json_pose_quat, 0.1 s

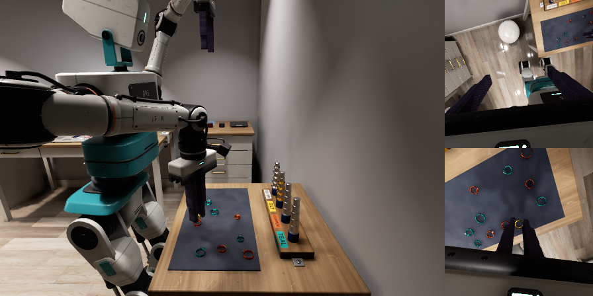R 375 -264 64, 0 0 -100, -45 -89 0, 17. L 339 180 514, 0 0 -100, 0 -100 0, 128. Base. Camera 511 -769 420, -12 94 -31, 99 12 -2
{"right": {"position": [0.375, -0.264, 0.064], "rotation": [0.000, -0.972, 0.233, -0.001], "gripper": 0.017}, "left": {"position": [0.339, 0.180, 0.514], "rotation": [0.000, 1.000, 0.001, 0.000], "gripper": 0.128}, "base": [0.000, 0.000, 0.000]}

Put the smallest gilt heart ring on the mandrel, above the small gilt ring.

{"right": {"position": [0.412, -0.244, 0.099], "rotation": [0.001, -0.984, 0.179, 0.001], "gripper": 0.000}, "left": {"position": [0.340, 0.180, 0.514]}}
